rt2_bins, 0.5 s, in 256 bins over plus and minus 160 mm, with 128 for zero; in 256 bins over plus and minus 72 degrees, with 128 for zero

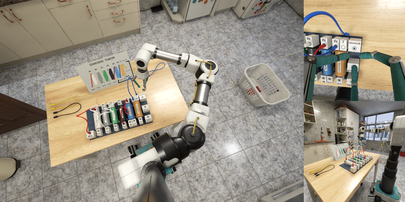R 494 -169 206, -5 11 -99, -58 -81 -6, 27, tips 0 -20 199, 17 10 200, -17 10 200. Base. Camera 47 -33 1120, 32 -16 -93, -44 -90 0

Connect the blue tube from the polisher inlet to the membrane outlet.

0 156 125 89 125 153 49 216 128 128 128 128 128 128 128 128 128 128 128 128
